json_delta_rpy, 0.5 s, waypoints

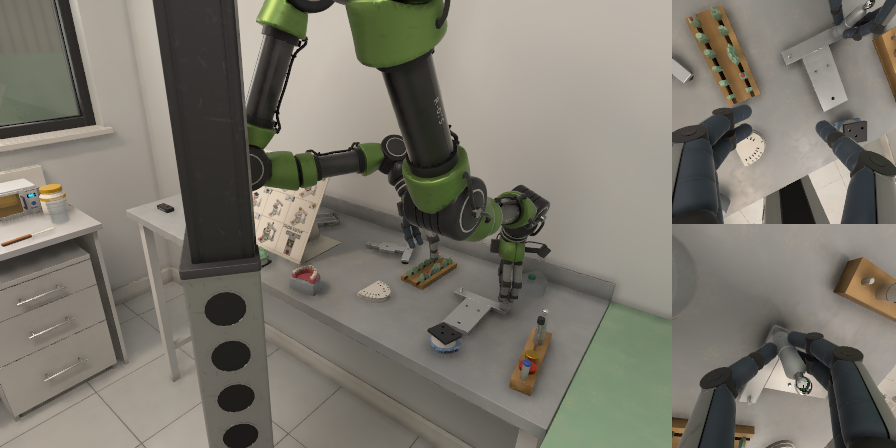R 523 55 51, -9 -21 -97, -37 -90 22, 10, tips 0 -15 145, 12 12 146, -12 12 147. L 345 149 151, 25 -7 -97, 8 -99 9, 69, tips 0 44 145, 12 -43 147, -12 -43 147. Base. Camera -89 -716 639, 22 88 -41, 97 -24 0

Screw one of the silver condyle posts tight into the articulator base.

{"right": {"position": {"x": 1.6, "y": -0.7, "z": 0.2}, "rotation": {"roll": 0.0, "pitch": -0.8, "yaw": -21.2}, "grip": 0.00, "thumb": {"thumb_x": 0.0, "thumb_y": 8.4, "thumb_z": -2.9}, "index": {"index_x": 0.0, "index_y": -8.0, "index_z": -2.7}, "middle": {"middle_x": 0.0, "middle_y": -7.6, "middle_z": -2.9}}, "left": {"position": {"x": 0.1, "y": -0.2, "z": 0.0}, "thumb": {"thumb_x": 0.0, "thumb_y": 0.3, "thumb_z": -0.3}, "index": {"index_x": 0.0, "index_y": 0.0, "index_z": -0.6}, "middle": {"middle_x": 0.0, "middle_y": 0.0, "middle_z": -0.6}}}
